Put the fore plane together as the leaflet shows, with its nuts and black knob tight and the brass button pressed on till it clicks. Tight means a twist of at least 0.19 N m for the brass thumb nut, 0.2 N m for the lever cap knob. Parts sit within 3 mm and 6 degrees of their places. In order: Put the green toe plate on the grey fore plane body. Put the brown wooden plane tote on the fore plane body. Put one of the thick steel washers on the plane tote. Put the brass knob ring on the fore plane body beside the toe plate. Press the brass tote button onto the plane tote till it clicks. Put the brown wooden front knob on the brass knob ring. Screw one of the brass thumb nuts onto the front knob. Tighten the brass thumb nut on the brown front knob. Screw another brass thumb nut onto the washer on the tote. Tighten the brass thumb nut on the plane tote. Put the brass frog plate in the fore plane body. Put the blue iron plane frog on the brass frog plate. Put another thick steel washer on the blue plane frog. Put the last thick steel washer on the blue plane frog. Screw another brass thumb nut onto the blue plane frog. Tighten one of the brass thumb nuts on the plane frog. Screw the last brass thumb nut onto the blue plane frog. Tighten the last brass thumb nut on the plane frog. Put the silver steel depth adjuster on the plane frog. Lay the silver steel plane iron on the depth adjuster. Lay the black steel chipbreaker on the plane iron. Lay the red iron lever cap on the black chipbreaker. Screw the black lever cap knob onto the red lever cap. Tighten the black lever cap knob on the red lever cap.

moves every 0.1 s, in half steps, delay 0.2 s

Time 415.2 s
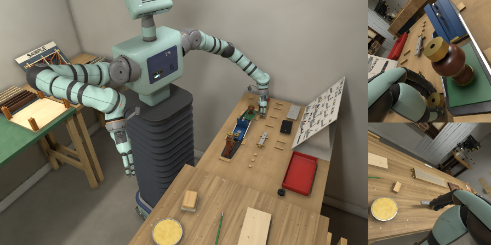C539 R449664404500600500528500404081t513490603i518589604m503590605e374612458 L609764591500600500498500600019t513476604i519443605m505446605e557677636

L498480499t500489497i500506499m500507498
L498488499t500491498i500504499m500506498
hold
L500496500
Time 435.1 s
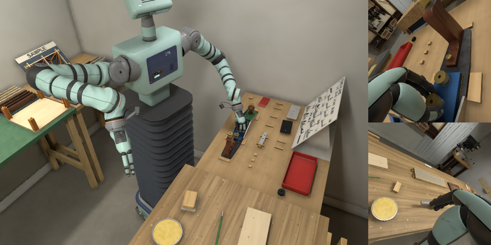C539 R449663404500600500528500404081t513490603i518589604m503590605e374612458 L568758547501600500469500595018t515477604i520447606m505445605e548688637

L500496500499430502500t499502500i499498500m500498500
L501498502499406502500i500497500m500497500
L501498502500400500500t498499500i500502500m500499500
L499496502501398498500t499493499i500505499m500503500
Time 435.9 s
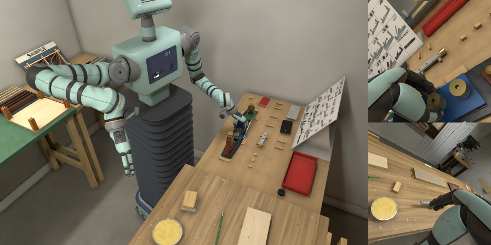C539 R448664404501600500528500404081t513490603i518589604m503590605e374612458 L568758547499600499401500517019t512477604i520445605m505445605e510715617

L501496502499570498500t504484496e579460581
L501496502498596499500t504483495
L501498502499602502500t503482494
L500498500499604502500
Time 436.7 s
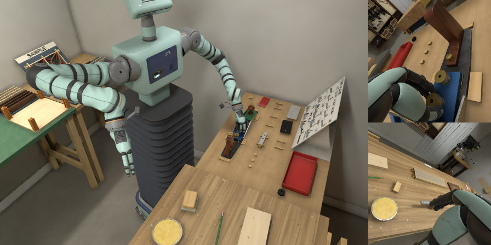C539 R449664404500600500528500404081t513490603i518589604m503590605e374612458 L569758547500600500470500595019t515477604i520445606m505445604e548688636

Lt499502500i500498500m500498500
Lt499502500i500498500m500497500
Lt499504500i500496500m500496500
Lt499504500i500495500m500495500
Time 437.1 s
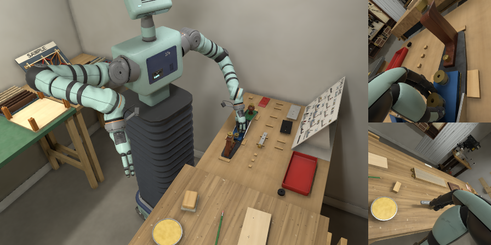C539 R449664404501600500528500404081t513490603i518589604m503590605e374612458 L568758547500600500471500596023t514479604i520443606m506443605e549687637

Lt498504500m500498500
Lt498504500i500498500
L499496502498498499500t498503500
L499496502498486499500t498503500m500500501
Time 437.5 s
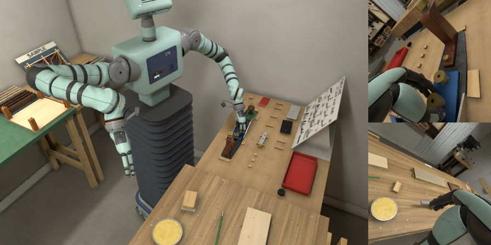C539 R449664404501600500528500404081t513490603i518589604m503590605e374612458 L569758547500600500471500596031t514482604i520439606m506439605e549687636

L498498501500450500500t498502500
L498498501500418500500t499500500
L501496502500404500500t500499500
L499496502501400498500t501495500i500505500m500505500
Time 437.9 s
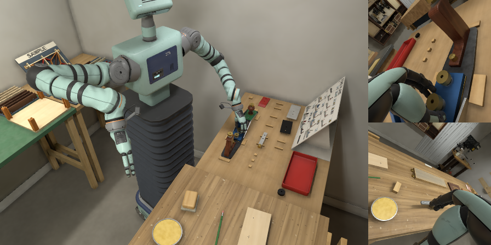C539 R449663404500600500528500404081t513490603i518589604m503590605e374612458 L569758547499600500440500580033t512484604i520439606m506439606e536698636

L499498502501400498500t501494500i500506500m500506500
L499498502501412498500i500507500m500506500e399554409
L498498499502448499500t500495500i500507500m500506500
L500498500502494499500t500496500i499502499m500501499
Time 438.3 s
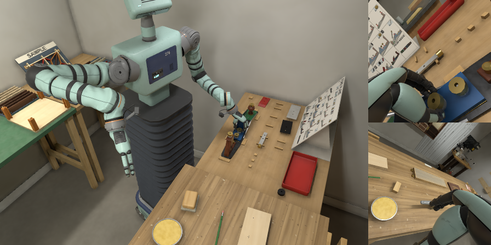C539 R448664404501600500528500404081t513490603i518589604m503590605e374612458 L568758547499600499401499516023t513479604i521444606m506444606e511714619

L501498502501548498500t500499500i499504499m500503499
L499498502501586498500t501493498i499505498m499506497e599446592
L499498504500600500500t501486496i499507498m499508497
L499498502499604502500t500482494i499509497m499509496
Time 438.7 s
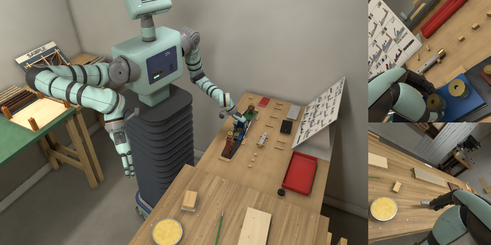C539 R449663404501600500528500404081t513490603i518589604m503590605e374612458 L568758547501600500416500555020t514478605i520446605m505445605e520710627

L499498502498604501500
L501496502498588501500t499489497i499506499m500506498
L505496504499546502500t501498500i500501500m500501500
L503496503499500502500t501501500i500498500m500499500
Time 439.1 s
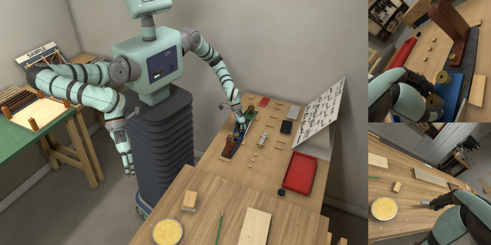C539 R449663404500600500528500404081t513490603i518589604m503590605e374612458 L568758547501600500469500595018t515477604i521447605m505446605e547689637

L499498502499452502500t499502500i500498500m500498500
L499498502499416502500t499502500i499497500m500497500
L501496502500402500500t500502500i500497500m500497500
L501496502501400498500t498499500i500505500m500501500
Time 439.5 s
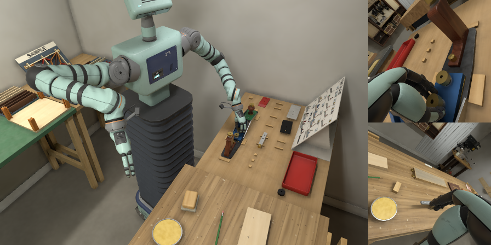C539 R449663404501600500528500404081t513490603i518589604m503590605e374612458 L568758547499600499433499574024t514480604i520444606m505443605e537698636

L499498502501400498500t499493499i499504499m500503499
L498498499501410498500t499486497i499507498m500507498
L498498499503446497500t501481495i498509497m500508497e445528439
L499498502503494497500t502483495
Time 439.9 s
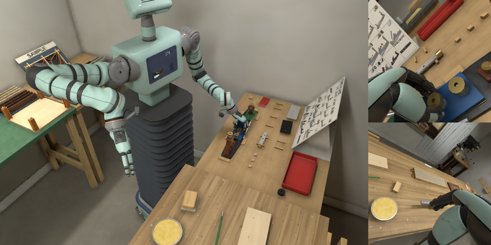C539 R449664404501600500528500404081t513490603i518589604m503590605e374612458 L569758547499600498402499521021t513478604i520445605m505444605e511714619

L501498502501548498500m500508497
L503498503500586500500t503489497i499507498m500506498
L501498502500600500500t502487497
L500498500500604500500t501485496i499508498m500506498
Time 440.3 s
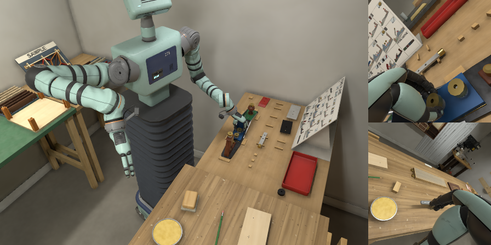C539 R449663404501600500528500404081t513490603i518589604m503590605e374612458 L568758547500600500411500546019t514477604i520446605m505445605e520710627

L498498499499604502500t500484495i498509497m500507497
L502496501499590504500t500489497i499506498m500505498
L503496503499546502500t501498500i500501500m500501500
L501496502498498501500t501501500i500499500m500499500
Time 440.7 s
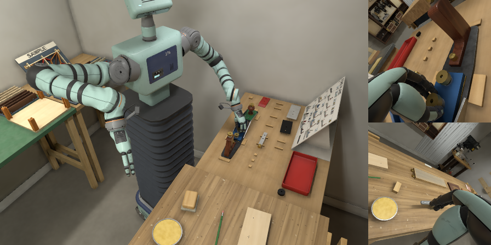C539 R449663404500600500528500404081t513490603i518589604m503590605e374612458 L568758547501600500470500595019t515477604i520446605m505445605e547689636

L498498499498452501500t500502500i500498500m500498500
L500498500499418502500t500502500i500498500m500498500
L501496502500402500500t500502500i500497500m500497500
L501496502501398498500t498499500i500504500m500503500
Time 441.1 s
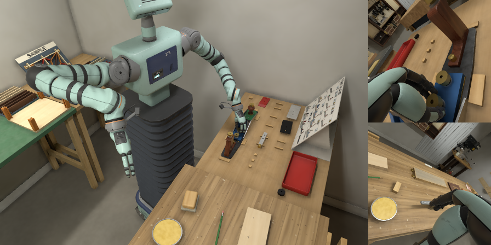C539 R449664404501600500528500404081t513490603i518589604m503590605e374612458 L568758547499600500441500581023t515480605i520444605m505443605e537698636

L501498502501398498500m500504500e379578414
L498498499502412499500
L498498499503448497500i499500500
L499498502501492498500t500493499i499504499m500502499
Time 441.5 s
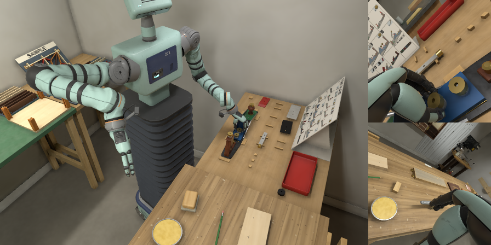C539 R449664404501600500528500404081t513490603i518589604m503590605e374612458 L569758547499600499401499517022t513479605i521446606m505445605e512714619

L501498502501546498500t501487497i498507498m500505498
L501498502501586498500t501484496i499508498m500506498e601446591
L499498504500600500500t501486496i499506498m500506498
L499498502499604502500t500485496i499507498m500506498
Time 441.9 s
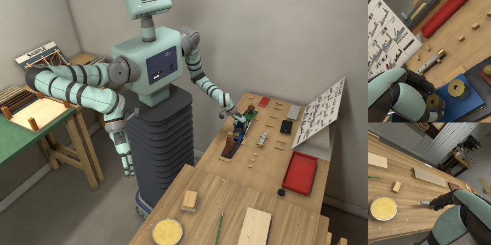C539 R449663404501600500528500404081t513490603i518589604m503590605e374612458 L568758547501600500416501555018t514477604i520447605m505445605e520710627

L499498502499604502500t499484495i498508497m500508497
L501498502499588502500t499490497i499505498m500505498
L505496504499548502500t500498500i500501500m500501500
L503496503499500502500t501501500i500499500m500499500
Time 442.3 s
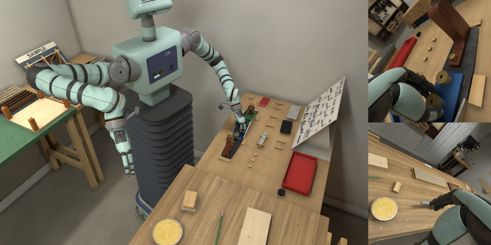C539 R449663404501600500528500404081t513490603i518589604m503590605e374612458 L568758547501600500466500594018t514477604i520447605m505445605e547689636

L500498500499452502500t499501500i500498500m500498500
L500498500498416501500t499502500i500498500m500497500
L503496505498402499500t500502500i500497500m500497500
L503496505501398498500t499498500i499504500m500504500
